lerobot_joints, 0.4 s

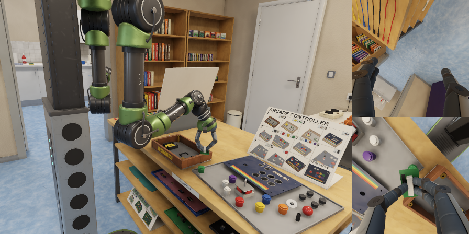R joints -15 -10 116 -33 -84 -125, 433 -187 928, 0 0 -100, -73 68 0, 7, tips 0 -12 144, 12 12 146, -12 12 146. L joints 69 -9 126 -30 -114 -46, 166 595 1001, 16 53 -83, -85 -36 -39, 126, tips 0 75 145, 12 -74 147, -12 -74 147. Torso joints 725. Base. Camera -237 -890 1366, 55 78 -29, 82 -57 4
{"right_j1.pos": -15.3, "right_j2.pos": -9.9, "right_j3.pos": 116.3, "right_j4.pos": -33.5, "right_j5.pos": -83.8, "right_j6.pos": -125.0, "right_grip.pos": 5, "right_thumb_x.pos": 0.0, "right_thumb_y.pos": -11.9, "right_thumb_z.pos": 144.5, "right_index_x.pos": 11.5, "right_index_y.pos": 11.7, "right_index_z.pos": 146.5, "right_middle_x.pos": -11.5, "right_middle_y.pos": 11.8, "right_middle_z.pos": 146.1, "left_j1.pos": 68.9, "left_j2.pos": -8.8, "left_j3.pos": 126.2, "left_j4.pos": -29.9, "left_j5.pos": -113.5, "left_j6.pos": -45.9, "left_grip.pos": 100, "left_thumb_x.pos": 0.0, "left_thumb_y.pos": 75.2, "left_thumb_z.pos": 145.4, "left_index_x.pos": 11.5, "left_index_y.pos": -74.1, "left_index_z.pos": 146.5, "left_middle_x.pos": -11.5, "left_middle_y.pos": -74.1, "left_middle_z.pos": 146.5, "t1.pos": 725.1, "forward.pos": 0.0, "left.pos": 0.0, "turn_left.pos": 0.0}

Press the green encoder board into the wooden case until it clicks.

{"right_j1.pos": -24.2, "right_j2.pos": -9.1, "right_j3.pos": 112.7, "right_j4.pos": -28.4, "right_j5.pos": -75.4, "right_j6.pos": -133.5, "right_grip.pos": 0, "right_thumb_x.pos": 0.0, "right_thumb_y.pos": 2.5, "right_thumb_z.pos": 137.6, "right_index_x.pos": 11.5, "right_index_y.pos": -0.4, "right_index_z.pos": 141.2, "right_middle_x.pos": -11.5, "right_middle_y.pos": 0.5, "right_middle_z.pos": 140.8, "left_j1.pos": 68.9, "left_j2.pos": -8.8, "left_j3.pos": 126.2, "left_j4.pos": -29.9, "left_j5.pos": -113.5, "left_j6.pos": -45.9, "left_grip.pos": 100, "left_thumb_x.pos": 0.0, "left_thumb_y.pos": 75.2, "left_thumb_z.pos": 145.4, "left_index_x.pos": 11.5, "left_index_y.pos": -74.1, "left_index_z.pos": 146.5, "left_middle_x.pos": -11.5, "left_middle_y.pos": -74.1, "left_middle_z.pos": 146.5, "t1.pos": 725.1, "forward.pos": 0.0, "left.pos": 0.1, "turn_left.pos": 0.0}
